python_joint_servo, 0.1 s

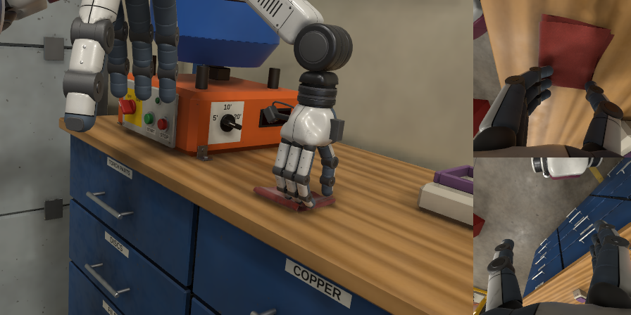R joints 160 24 45 116 -38 -65 -33, 419 -120 1120, 0 0 -100, 0 100 0, 126, tips 0 -75 145, 23 74 147, 0 74 147, -23 74 147. L joints 128 27 30 84 -50 -55 -103, 608 274 928, 0 0 -100, 67 74 0, 56, tips 0 66 145, 23 -8 146, 0 -8 146, -23 -8 147. Torso joints 201. Camera 539 -496 1178, -6 97 -26, 99 9 10
right.servo_j([2.790, 0.411, 0.788, 2.029, -0.672, -1.142, -0.582])
right.gripper.move(0.126)
right.move_thumb(0.000, -0.075, 0.145)
right.move_index(0.023, 0.074, 0.147)
right.move_middle(0.000, 0.074, 0.147)
right.move_ring(-0.023, 0.074, 0.147)
left.servo_j([2.230, 0.472, 0.522, 1.466, -0.873, -0.967, -1.804])
left.gripper.move(0.056)
left.move_thumb(0.000, 0.066, 0.145)
left.move_index(0.023, -0.008, 0.146)
left.move_middle(0.000, -0.008, 0.146)
left.move_ring(-0.023, -0.008, 0.147)
torso.move(0.201)

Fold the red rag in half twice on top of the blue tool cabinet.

left.servo_j([2.276, 0.478, 0.528, 1.470, -0.854, -1.011, -1.814])
left.move_thumb(0.000, 0.067, 0.145)
